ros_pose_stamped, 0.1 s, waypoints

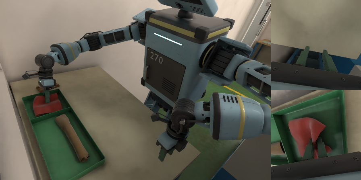R 600 -312 881, 17 27 -95, 5 -96 -26, 11. L 343 311 962, 1 0 -100, -100 1 -1, 38. Base. Camera 711 464 1465, -58 -59 -55, -77 62 15
right_pose: {position: {x: 0.5997, y: -0.3123, z: 0.8813}, orientation: {x: -0.987, y: -0.013, z: -0.087, w: 0.134}}
right_gripper: {position: 0.0109}
left_pose: {position: {x: 0.3433, y: 0.3113, z: 0.9619}, orientation: {x: -0.705, y: 0.710, z: -0.003, w: 0.002}}
left_gripper: {position: 0.0381}
base: {forward: 0.0000, left: 0.0000, turn_left: 0.000}

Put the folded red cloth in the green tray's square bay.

right_pose: {position: {x: 0.6003, y: -0.3149, z: 0.8815}, orientation: {x: -0.987, y: -0.013, z: -0.087, w: 0.134}}
right_gripper: {position: 0.0080}
left_pose: {position: {x: 0.3438, y: 0.3109, z: 0.9623}, orientation: {x: -0.706, y: 0.709, z: -0.001, w: 0.001}}
base: {forward: -0.0004, left: -0.0007, turn_left: 0.000}
